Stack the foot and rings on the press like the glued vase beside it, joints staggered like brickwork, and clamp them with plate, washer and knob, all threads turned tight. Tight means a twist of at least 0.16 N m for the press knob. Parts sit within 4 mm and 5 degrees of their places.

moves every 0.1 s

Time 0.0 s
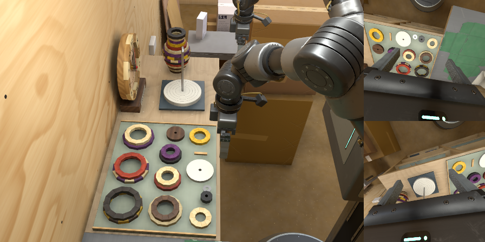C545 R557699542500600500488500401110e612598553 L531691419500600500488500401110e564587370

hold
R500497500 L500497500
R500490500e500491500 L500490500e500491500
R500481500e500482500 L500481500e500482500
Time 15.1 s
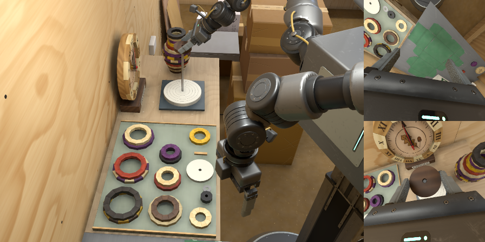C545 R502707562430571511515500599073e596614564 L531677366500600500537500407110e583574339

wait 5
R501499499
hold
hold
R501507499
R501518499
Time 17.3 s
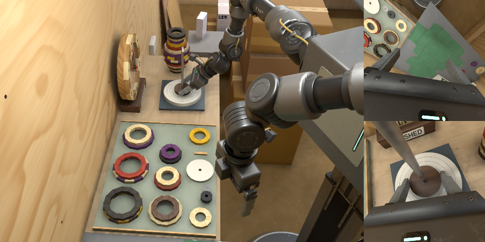C545 R502762562430571511515500599073e560651566 L531677366500600500537500407110e582574339

R501502499500499500509
hold
hold
R500499500
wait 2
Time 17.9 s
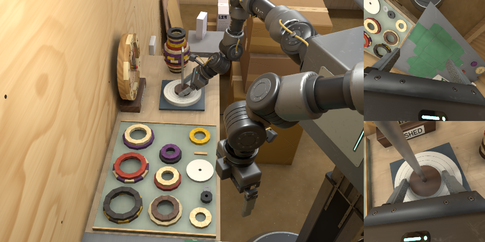C545 R502762562430571510515500599082e560651565 L531677366500600500537500407110e582574339

hold
R506494499
R513487497500500500507
R520479489e513481503
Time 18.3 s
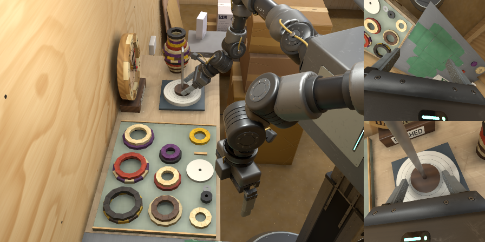C545 R505759561430571510515500599089e562649566 L531677366500600500537500407110e582574339

R521475478500498500500e512480503
R513481463500495500500
R500491450500492500500
R492498443499491500500
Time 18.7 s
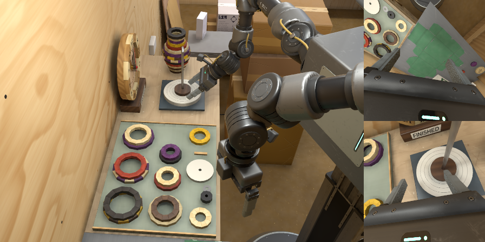C545 R509752544430571505507500600089e564644567 L531677366500600500537500407110e582574339

R489499441499491500500
R489499441500491500500
R490499440500491500500
R491499440500491500500
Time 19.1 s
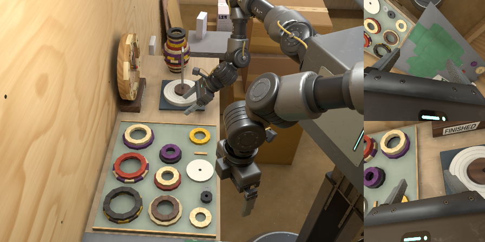C545 R505752520430571496494500600089e558652565 L531677366500600500537500407110e582574339

R491499441500491500500
R490499440500491500500
R490499441499491500500
R490499441499491500500
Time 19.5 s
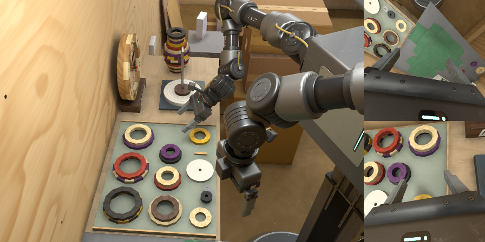C545 R501751495431571487481500598089e548663559 L531677366500600500537500407110e582574339

R491499441500491500500e470524478
R491499441500491500500
R491498441500491500500
R491499440500491500500
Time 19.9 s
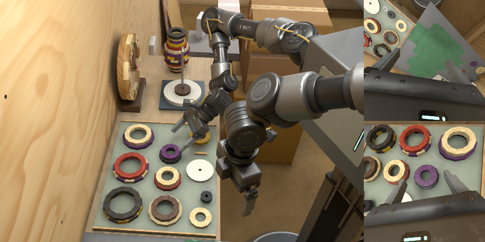C545 R497751471433571478469500595089e536672549 L531677366500600500537500407110e583574339

R491499441500491500500
R490501443499491500500
R491505448499492500500e468507463
R492510461500495500500e475507468
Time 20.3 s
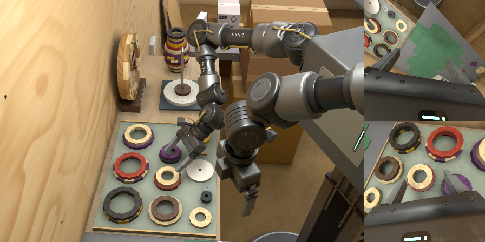C545 R492752448436570470458500591089e523678535 L531677366500600500537500407110e583574339

R494513477500497500500
R496512490
R499508497
hold
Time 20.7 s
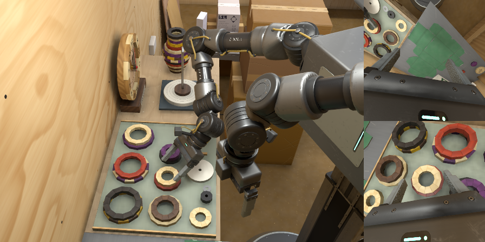C545 R491757444436570469456500590089e519681528 L531677366500600500537500407110e583574339

hold
hold
hold
R500500500
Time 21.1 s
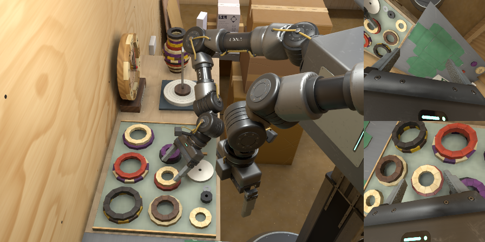C545 R491757444436570469456500590089e519681528 L531677366500600500537500407110e583574339

hold
R499500501
hold
hold
hold
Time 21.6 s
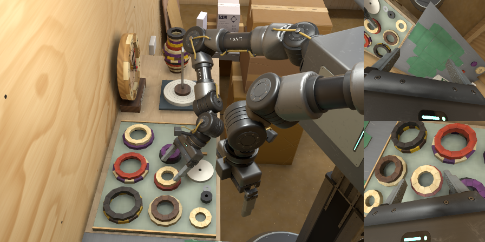C545 R491757444436570469456500590089e519681529 L531677366500600500537500407110e583574339

R497505498
R494511497
R494515497
R495515498
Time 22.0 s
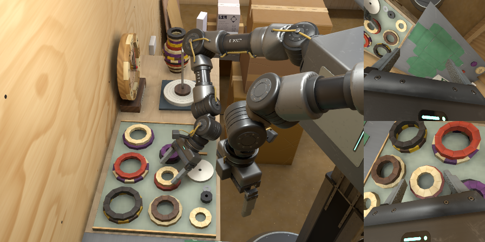C545 R489760443436570469456500590089e519683527 L531677366500600500537500407110e583574339

R497512498
R499506499
R500502500
hold
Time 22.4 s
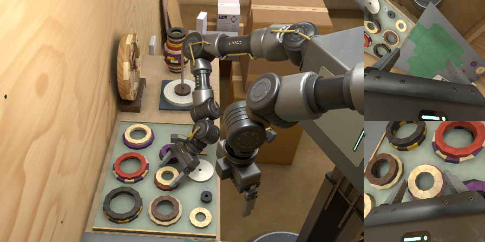C545 R488764442436570469456500590089e519685525 L531677366500600500537500407110e583574339

hold
R500500500500499500473
hold
hold
hold
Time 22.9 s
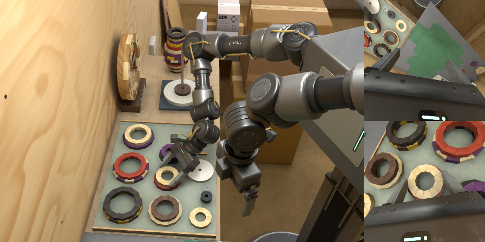C545 R488764443437570468456500590080e519685526 L531677366500600500537500407110e583574339

hold
hold
R501491500
R501482503500501500500
R502471514500502500500
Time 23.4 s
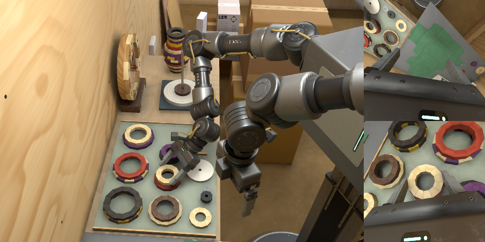C545 R488760443436570469456500590080e519683527 L531677366500600500537500407110e583574339

R503465527500504500500
R504465540500505500500
R505470548500506500500
R506473551500507500500
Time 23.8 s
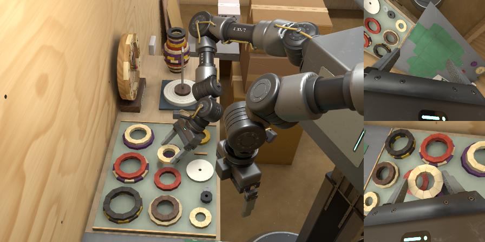C545 R490747458434571473462500593080e526671541 L531677366500600500537500407110e582574339

R506473552500507500500
R506472552500507500500
R506473550500507500500
R506473551501507500500
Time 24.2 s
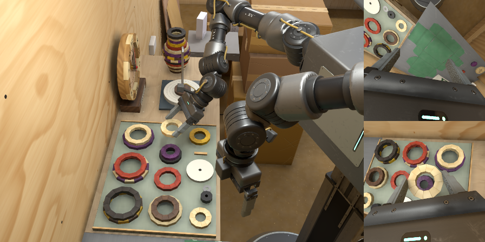C545 R492735479432571480472500596080e543658557 L531677366500600500537500407110e582574339

R505473551501507500500
R506473552500507500500e556475524
R506473551500507500500e557480520
R506473552500507500500
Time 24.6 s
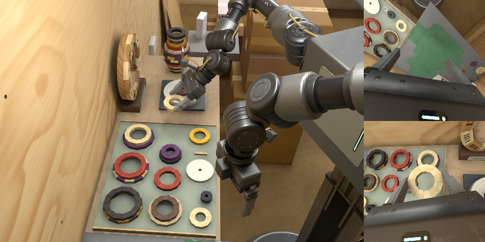C545 R494724501430570487481500598080e565648567 L531677366500600500537500407110e582574339

R506473552500507500500
R506473551500507500500
R506472551500507500500
R506472551501507500500
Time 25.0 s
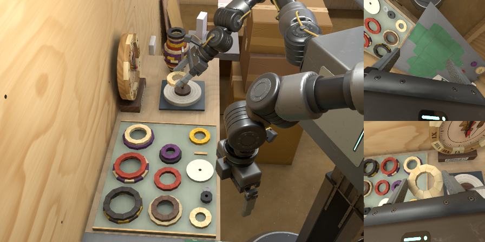C545 R497713523429571493491501600080e587639570 L531677366500600500537500407110e582574339

R506473551501507500500e542487498
R506474552500506500500e538488496
R506476552500506500500e533489495
R506481553500505500500
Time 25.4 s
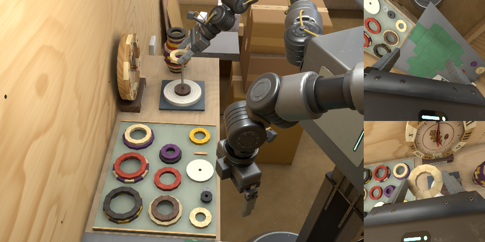C545 R500702544429571500500500600080e603634569 L531677366500600500537500407110e582574339

R505488550500504500500
R504498538
R503506525
R501509513
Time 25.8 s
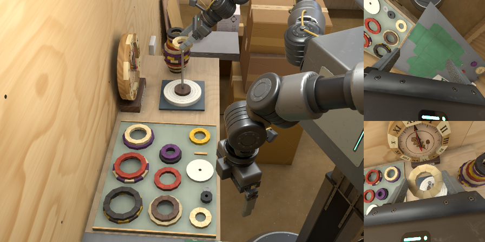C545 R502700561430571502503501600080e610633567 L531677366500600500537500407110e583574339

R500506505
R500503500501500500500
hold
hold
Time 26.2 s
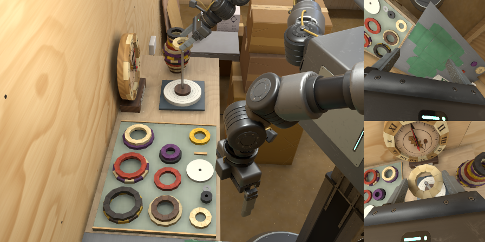C545 R502702562429571503504500600080e610634568 L531677366500600500537500407110e583574339

hold
R500508500
R500519500
R500534500499500500500
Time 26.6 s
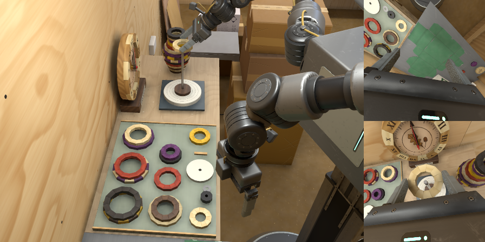C545 R502706562429571503503500600080e609635568 L531677366500600500537500407110e583574339

R500547500e492525504
R500554500499500500500e490529504
R501556500499500499500e486528504 Le500499501
R501556500e483527503 Le498497501
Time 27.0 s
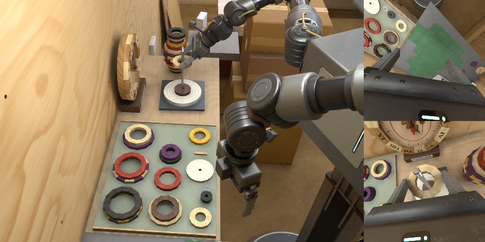C545 R502727562430571501503502600080e605646570 L531677366500600500537500407110e583574339

R501556499e481527502 Le498498499
R501555499e482527501
R501550499e481525500
R501539500e486522499
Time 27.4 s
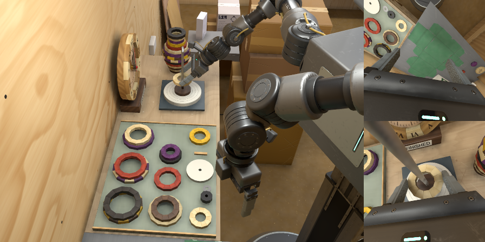C545 R501750562430571501503502600080e596658570 L531677366500600500537500407110e583574339

R501528500e501527496
R502516500e511526495
R502509499500500500511e513522495
Re508512497
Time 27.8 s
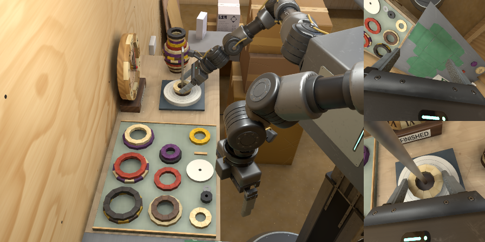C545 R502758562430571501503501600080e598668568 L531677366500600500537500407110e582574339

hold
hold
hold
hold
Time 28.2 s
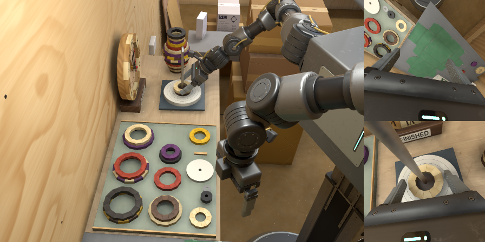C545 R502758562430571501503501600091e599669568 L531677366500600500537500407110e582574339

hold
hold
hold
R506494500
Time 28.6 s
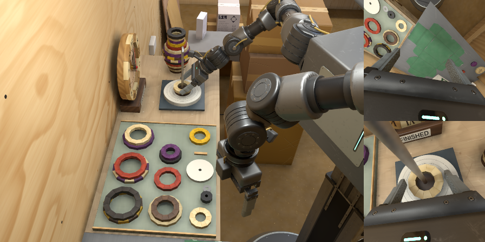C545 R502758562430571501503501600091e599669568 L531677366500600500537500407110e582574339

R513487500
R524476499
R531467497500499500509
R529468489500497500500e533476497
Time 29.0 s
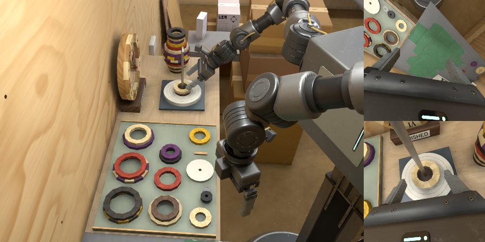C545 R510749562430572501503501600091e609661568 L531677366500600500537500407110e582574339

R520476478500493500500e522483497
R505488462499488501500e506494499
R494497450499484500500e489501502
R487502444500482500500
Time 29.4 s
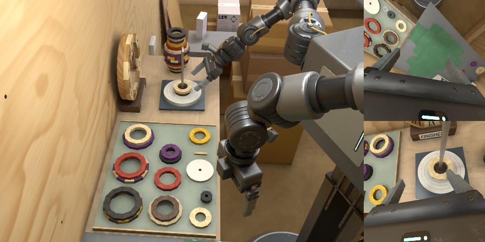C545 R514743547430571490488502599100e612657568 L531677366500600500537500407110e582573339

R486504441500481500500
R487503440500481500500
R488502441500481501500e463508503
R489503442500482501500e461508502
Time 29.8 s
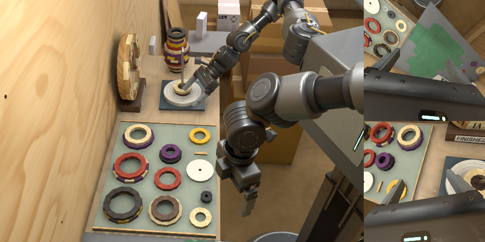C545 R509744523435571472462501592100e598659570 L531677366500600500537500407110e582574339

R489503442500482500500e454506500
R488503442500481500500e441497498
R488503443500481500500e427486493
R489503443500481500500e418481485
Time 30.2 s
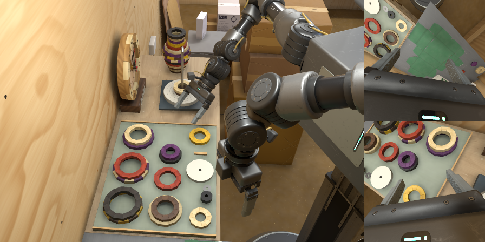C545 R504746499445571456439501579100e574658569 L531677366500600500537500407110e583574339

R489503442500482500500e422485478
R490503442500482500500e432494473
R490503442500482500500e443504472 Le500501499
R491503442499481500500e452510472
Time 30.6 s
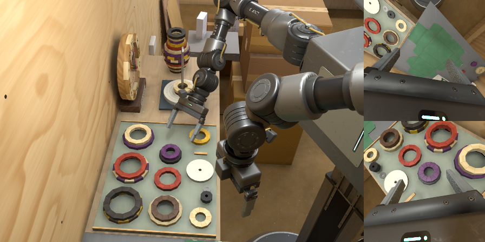C545 R499747475458571444420500560100e545655558 L531677366500600500537500407110e583574339

R491503443499481500500e459516471
R489501443500482500500e459513468
R490503444500482500500e459513463
R489503444500482501500e459508460
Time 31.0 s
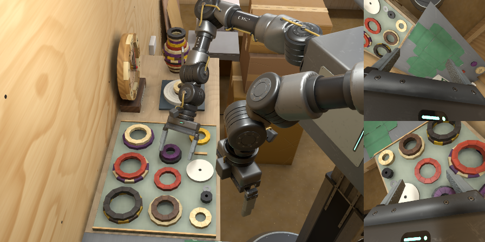C545 R495749451475571434407501537100e527661545 L531677366500600500537500407110e583574339

R490503444500481501500
R490502443500481500500
R490503445501482500500
R491506449501483500500
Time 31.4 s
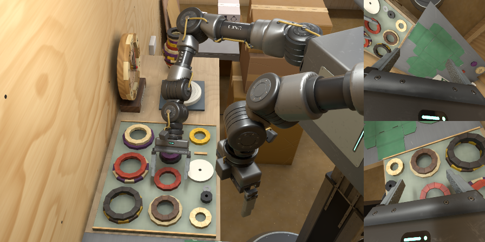C545 R491750428493571430401500511100e511664525 L531677366500600500537500407110e583574339

R492508455500485501500
R495512467500490500500
R498514480500495500500
R500511491
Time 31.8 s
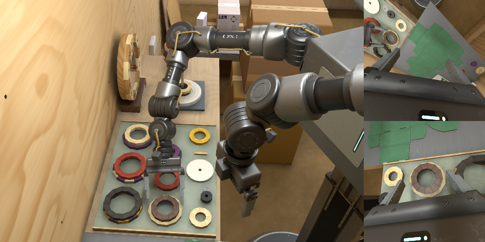C545 R488755413504571430400500495100e504667509 L531677366500600500537500407110e583574339

R501507497
R500503500
hold
hold
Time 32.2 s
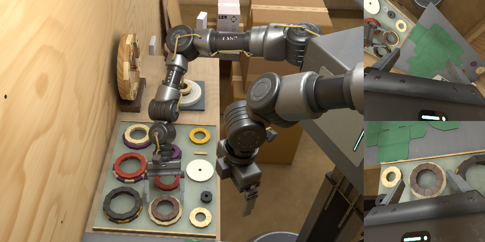C545 R488757412504571429400500495100e504669508 L531677366500600500537500407110e583574339

hold
R500505496
R500510493
R501514493e498508488
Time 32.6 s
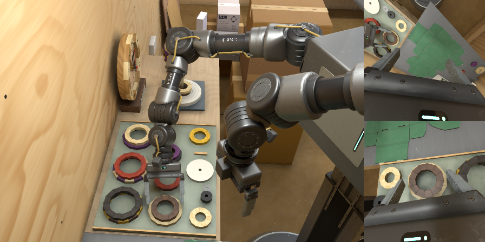C545 R488759411504571429400500495100e504670506 L531677366500600500537500407110e583574339

R500515494
R500512496
R500507498
hold
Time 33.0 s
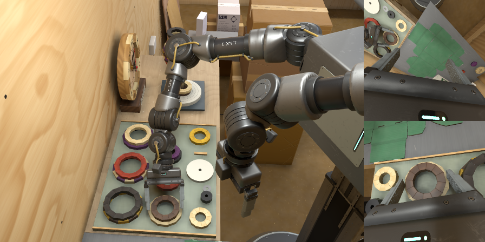C545 R488764409504571429400500495100e503673503 L531677366500600500537500407110e582574339

hold
R501499500500500500473
hold
R500500500
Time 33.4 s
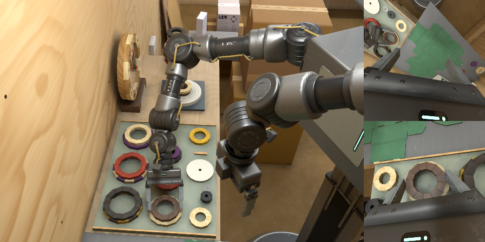C545 R488764409504571429400500495092e503673503 L531677366500600500537500407110e582574339

hold
hold
hold
R500492500
R500483503500501500500
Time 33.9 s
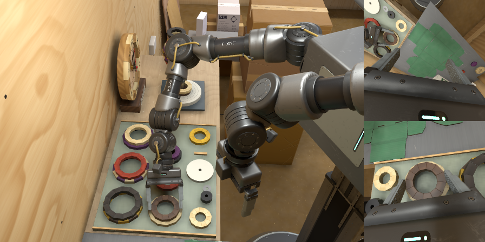C545 R488763409504571429400500495092e503673503 L531677366500600500537500407110e582574339

R501473513500503500500
R503468526500505500500
R504470539500507500500
R505475548500508500500
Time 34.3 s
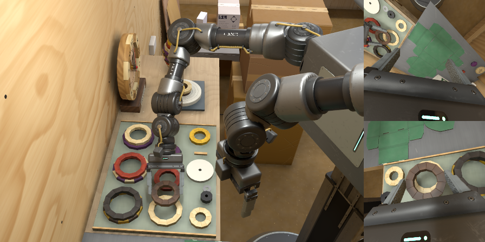C545 R489751418499571429400500502092e507665516 L531677366500600500537500407110e582574339

R505479552500508500500
R504479552499509500500e530483549
R504479551500509500500e533481547
R505479550500509500500
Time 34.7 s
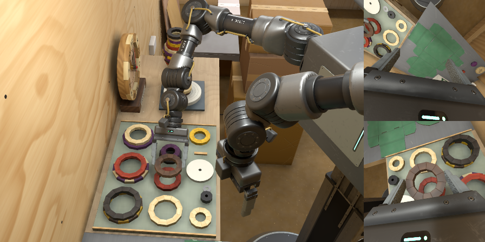C545 R491742440489571430401500515092e519658537 L531677366500600500537500407110e582574339

R505479551500509500500
R505479552500509500500
R505479552500509499500
R504478552500510499500
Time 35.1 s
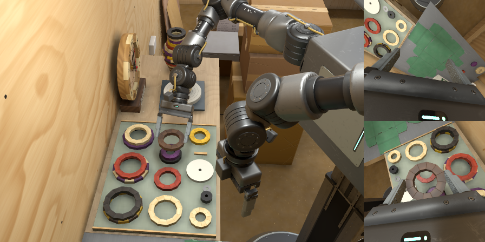C545 R493733462480571432404500528092e538653554 L531677366500600500537500407110e582574339

R504479550500509500500
R504479551500509500500
R505479551500509500500
R505479551500509500500e552503517
